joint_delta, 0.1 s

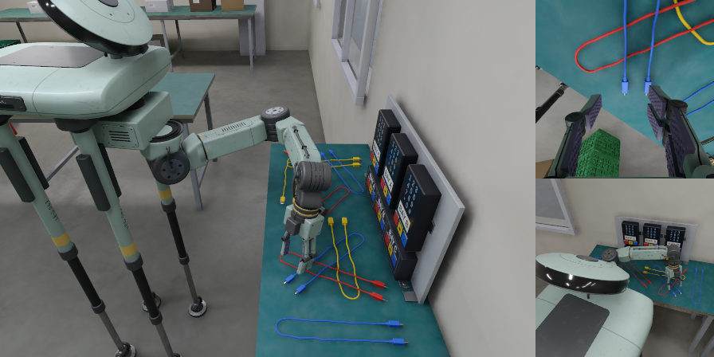R joints -38 96 81 111 -109 -89 55, 630 -179 84, -13 -16 -98, 77 -64 0, 61. Torso joints 618. Base. Camera 673 -767 777, -15 79 -59, 99 17 -2

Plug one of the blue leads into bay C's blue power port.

R499486514506518509500460 B500500500
